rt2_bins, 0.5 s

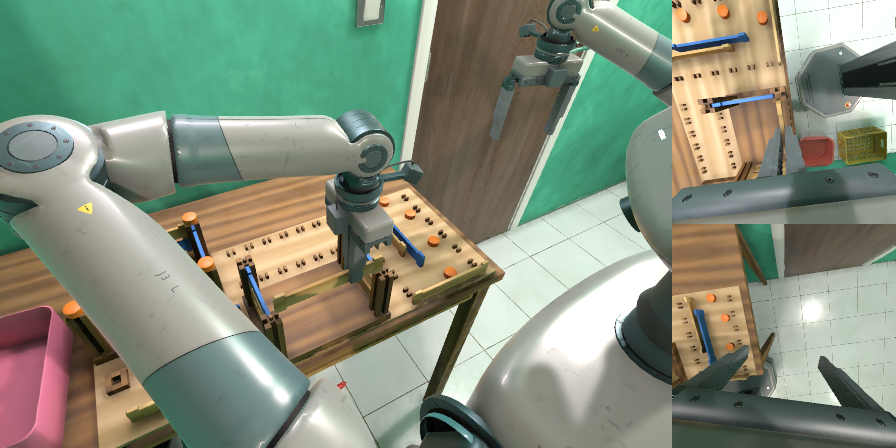R 506 -499 264, 0 0 -100, -37 -93 0, 128. L 414 36 187, 0 0 -100, -100 9 0, 6. Camera 61 303 713, 62 -40 -68, -54 -84 1

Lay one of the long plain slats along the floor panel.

0 128 128 128 128 128 128 0 129 128 117 128 128 128 255
